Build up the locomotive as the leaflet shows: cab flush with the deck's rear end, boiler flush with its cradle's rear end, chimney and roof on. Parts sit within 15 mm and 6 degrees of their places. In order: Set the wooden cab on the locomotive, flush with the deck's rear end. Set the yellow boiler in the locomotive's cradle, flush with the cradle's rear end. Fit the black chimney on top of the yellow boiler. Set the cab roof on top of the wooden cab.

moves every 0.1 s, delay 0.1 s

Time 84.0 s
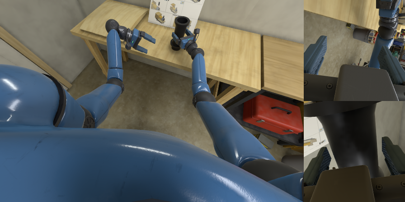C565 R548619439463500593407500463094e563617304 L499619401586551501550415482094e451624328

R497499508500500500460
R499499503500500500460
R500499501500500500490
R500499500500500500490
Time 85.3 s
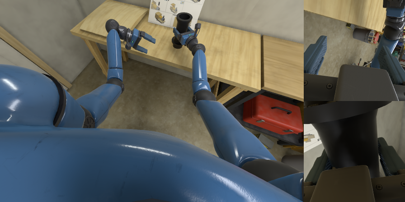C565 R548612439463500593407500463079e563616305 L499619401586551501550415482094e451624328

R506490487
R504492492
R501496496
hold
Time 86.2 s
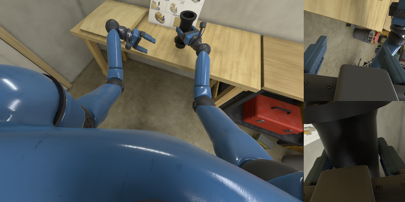C565 R551607433463500593407500463079e564622300 L499619401586551501550415482094e451624328

B499486485
B499481480
B499477475
B498473470
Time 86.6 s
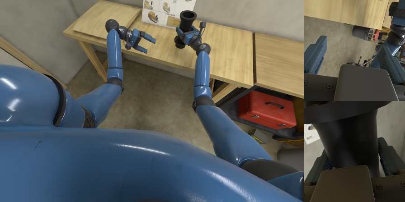C565 R551607433463500593407500463079e564621300 L499619401586550501550415482094e451624328

B497468465
B497464460
B497460456
B496456452
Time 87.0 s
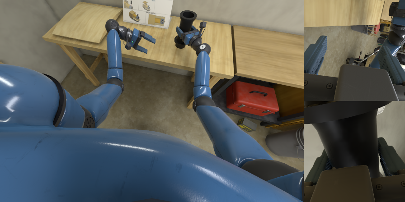C565 R551607433463500593407500463079e564621300 L499619401586551501550415482094e451624328

B496453448
B495450445
B495446441
B494443437
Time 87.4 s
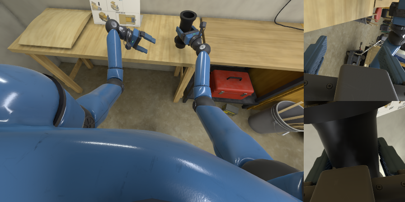C565 R551608433463500593407500463079e564621300 L499619401586551501550415482094e451624328

B494440434
B493438431
B493435429
B492434427
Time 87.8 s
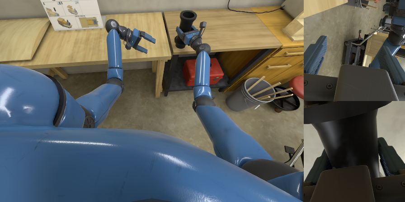C565 R551608433463500593407500463079e564621300 L499619401586551501550415482094e451624328

B492432425
B492431423
B492429422
B492428421
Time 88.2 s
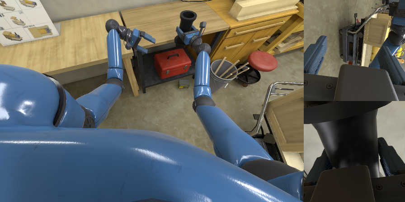C565 R551608433463500593407500463079e564621300 L499619401586551501550415482094e451624328

B492428421
B492428420
B491428420
B491428421
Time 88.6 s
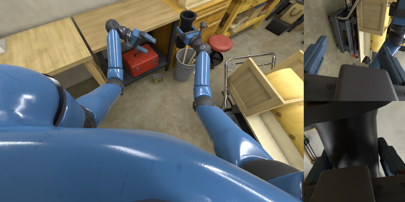C565 R551608433463500593407500463079e564621300 L499619401586551501550415482094e450624328

B492429422
B492430422
B492431423
B493433426
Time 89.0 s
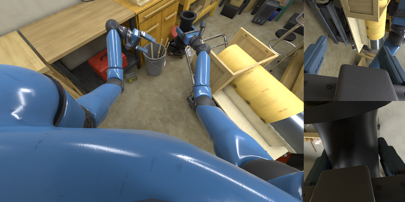C565 R551608433463500593407500463079e564621300 L499619401586551501550415482094e450624328

B493435428
B493437430
B494439433
B494442436
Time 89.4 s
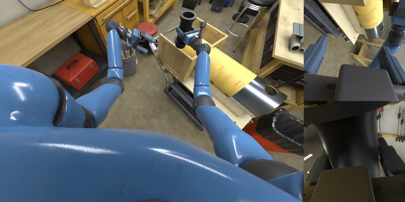C565 R551608433463500593407500463079e563621300 L499619401586551501550415482094e450624328

B494445439
B495447442
B496451446
B496455450
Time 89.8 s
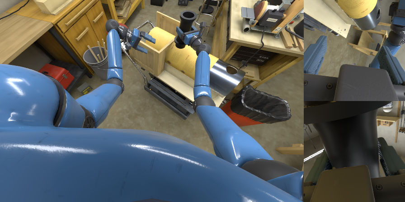C565 R551607433463500593407500463079e564621300 L499619401586551501550415482094e450624328

B497459454
B497462459
B498466463
B498470467
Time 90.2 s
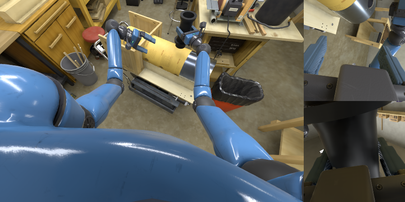C565 R551607433463500593407500463079e563621300 L499619401586551501550415482094e450624328

B498475472
B499480478
B499484482
B499488487
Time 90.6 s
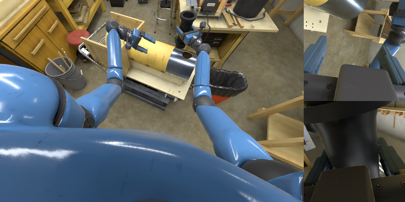C565 R551607433463500593407500463079e563622300 L499619401586551501550415482094e450624328

B500493492
hold
hold
hold
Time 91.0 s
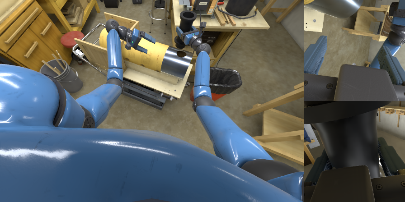C565 R551607433463500593407500463079e563622300 L499619401586551501550415482094e450624328

hold
hold
hold
hold
